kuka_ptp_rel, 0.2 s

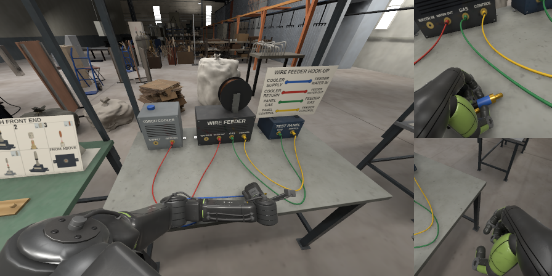R joints 35 82 -18 136 67 -85 104, 408 -310 250, 24 44 -87, 70 -70 -16, 12, tips 17 27 106, 17 67 108, 6 43 74, -10 40 66, -21 39 60. L joints 37 7 -66 92 -10 -93 116, 510 -12 -3, 34 -26 -90, -70 -72 -6, 4, tips 18 -32 106, 18 -59 108, 7 -44 74, -10 -40 66, -21 -39 59. Torso joints 435. Base. Camera 98 38 598, 70 37 -61, 47 -88 0

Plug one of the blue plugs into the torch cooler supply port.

R: PTP_REL {A1 -0.03, A2 0.09, A3 0.03, A4 0.07, A5 0.04, A6 0.05, A7 0.06}
L: PTP_REL {A1 0.17, A2 0.16, A3 0.22, A4 0.00, A5 0.19, A6 0.13, A7 -0.22}
L: GRIP(0.0)
L: SET_thumb({thumb_x 1.6, thumb_y -9.4, thumb_z -5.0})
L: SET_index({index_x 2.5, index_y 8.7, index_z -5.1})
L: SET_middle({middle_x 0.0, middle_y 0.0, middle_z -1.0})
L: SET_ring({ring_x 0.0, ring_y -0.1, ring_z -1.5})
L: SET_little({little_x 0.1, little_y -0.2, little_z -2.1})
